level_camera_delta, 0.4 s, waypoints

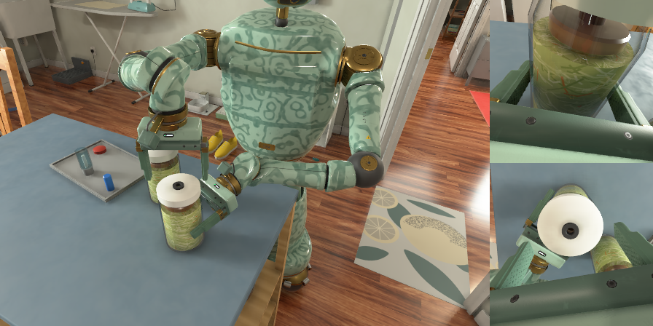R -131 393 495, 0 100 0, -100 0 -3, 105. L -129 528 493, -73 23 -64, -66 0 75, 93. Base. Camera 594, 2 59 81, 100 -3 0

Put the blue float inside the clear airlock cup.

R453448534500492500426 L500498501499500501493 B500500500
